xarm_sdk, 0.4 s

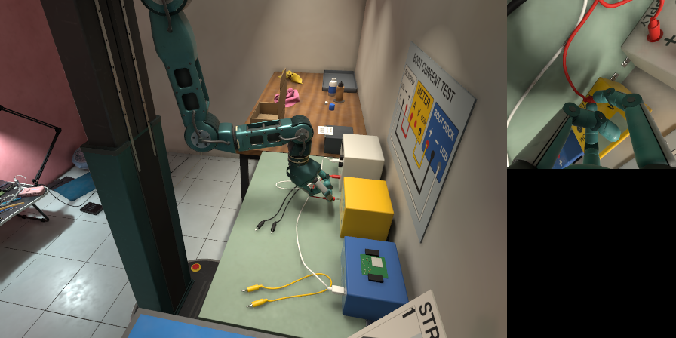R 471 91 44, 65 6 -76, 76 7 65, 19, tips 0 28 104, 10 6 148, -11 7 149. Base. Camera 447 -690 629, -22 81 -54, 97 25 -2
arm.set_servo_cartesian([470.9, 91.1, 43.8, 139.4, 0.3, 95.2])
arm.set_gripper_position(109)
arm.move_thumb(0.0, 28.5, 103.7)
arm.move_index(10.2, 5.9, 148.1)
arm.move_middle(-11.3, 6.5, 149.0)
base.move(0.0, 0.0, 0.0)

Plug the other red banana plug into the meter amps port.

arm.set_servo_cartesian([479.1, 91.5, 43.8, 139.5, 0.2, 95.0])
arm.set_gripper_position(23)
arm.move_thumb(0.0, 28.4, 103.7)
arm.move_index(-3.6, -2.4, 138.7)
arm.move_middle(3.3, -2.3, 139.0)
